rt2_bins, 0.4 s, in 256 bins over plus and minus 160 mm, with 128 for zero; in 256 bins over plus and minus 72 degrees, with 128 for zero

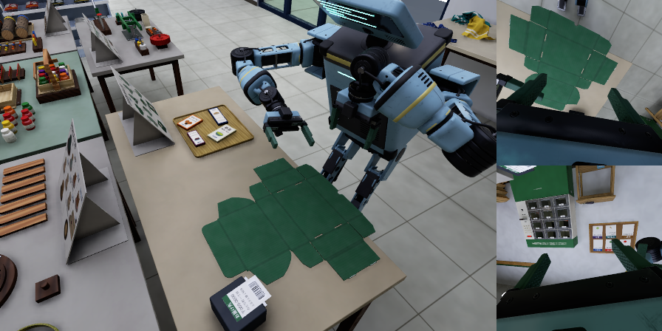R 518 62 341, 39 91 -14, -92 37 -15, 110. L 399 167 377, 0 0 -100, 0 100 0, 110. Base. Camera 1051 527 888, -45 -58 -68, -79 62 -1

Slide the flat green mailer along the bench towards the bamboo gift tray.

0 130 119 72 111 180 93 0 128 128 128 128 128 128 0 128 128 128
